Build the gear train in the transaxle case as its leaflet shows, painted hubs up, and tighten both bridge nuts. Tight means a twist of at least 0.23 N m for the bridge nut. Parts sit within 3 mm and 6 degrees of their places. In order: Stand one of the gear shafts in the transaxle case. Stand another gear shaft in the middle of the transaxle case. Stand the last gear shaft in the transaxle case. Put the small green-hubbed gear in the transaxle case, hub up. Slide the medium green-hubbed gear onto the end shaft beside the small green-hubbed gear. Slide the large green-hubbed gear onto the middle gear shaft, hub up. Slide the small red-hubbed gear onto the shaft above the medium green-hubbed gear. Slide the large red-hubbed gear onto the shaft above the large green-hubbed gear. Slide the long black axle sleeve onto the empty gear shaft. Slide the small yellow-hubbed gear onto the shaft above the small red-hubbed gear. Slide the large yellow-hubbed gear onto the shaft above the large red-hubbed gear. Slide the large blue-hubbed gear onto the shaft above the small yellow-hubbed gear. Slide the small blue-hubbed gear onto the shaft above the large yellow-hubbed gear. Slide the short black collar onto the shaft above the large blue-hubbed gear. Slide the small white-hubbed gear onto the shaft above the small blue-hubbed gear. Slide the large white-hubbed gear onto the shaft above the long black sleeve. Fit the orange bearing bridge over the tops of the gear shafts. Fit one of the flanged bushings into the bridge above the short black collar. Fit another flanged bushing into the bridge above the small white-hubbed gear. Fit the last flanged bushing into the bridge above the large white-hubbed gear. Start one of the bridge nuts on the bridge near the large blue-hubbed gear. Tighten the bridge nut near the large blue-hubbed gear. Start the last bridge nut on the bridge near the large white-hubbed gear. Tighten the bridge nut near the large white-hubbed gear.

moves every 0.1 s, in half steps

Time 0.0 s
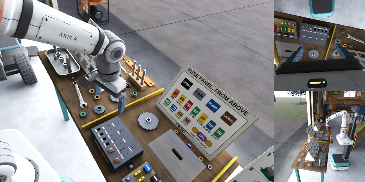C545 R489620351500600500422501563110e423521299

hold
B499500503
B497500511
B495500525
B492500541
R498500500 B490500557
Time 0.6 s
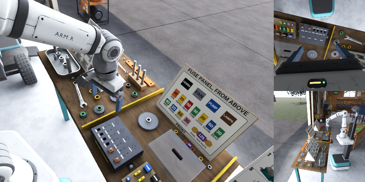C545 R485620352500600500420501560110e422521298

R498500502 B488500572
B486500584
R498500502 B484500596
B483500607
B483501616
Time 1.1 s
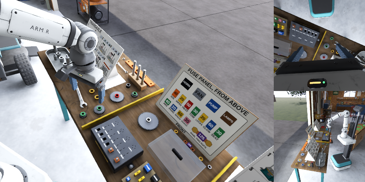C545 R466620359500600500410500544110e415521294

R498500504500498500500 B482500622
B482499626
B484502623
B483500620
B481497610
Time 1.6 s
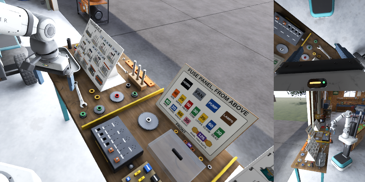C545 R435621367501600499401501515110e406521288

B486501599
B490504583
R489506513 B489499564
B490498552
R511496493 B494501537
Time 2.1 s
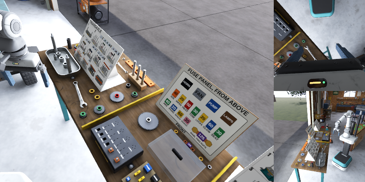C545 R415620364500600500400500494110e401521283

B497501524
R500502502500502500500 B502500511
B509500503
R500500500 B518500495
B525500487
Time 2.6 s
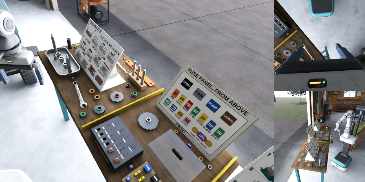C545 R409620368500600501400500491110e399521286

B532499479
B539498470
R500500500 B545498463
B549497459
B552497457
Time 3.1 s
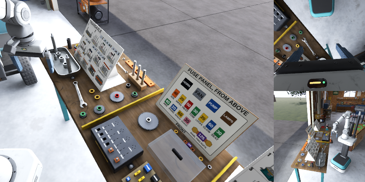C545 R413620388500600500400500496110e399521306

B555496455
B556495455
B555495457
B554494458
B552493463
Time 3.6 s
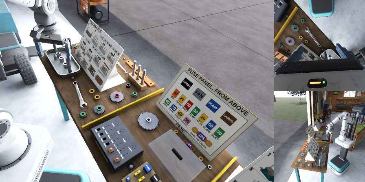C545 R425620413500600500400500507110e401521333

B548493469
B542493476
B537493485
B530492495
R500500500 B523492501
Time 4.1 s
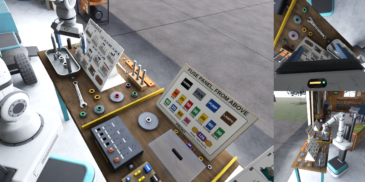C545 R438620431500600500402500518110e406521353

B516492505
B509491509
hold
hold
hold
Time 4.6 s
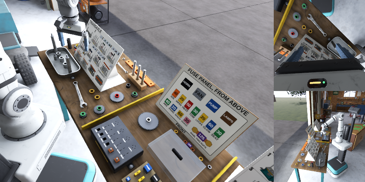C545 R438620434500600500402500518110e406521357

hold
hold
hold
R522500499500508500500 B500500500
R551498502500520500460
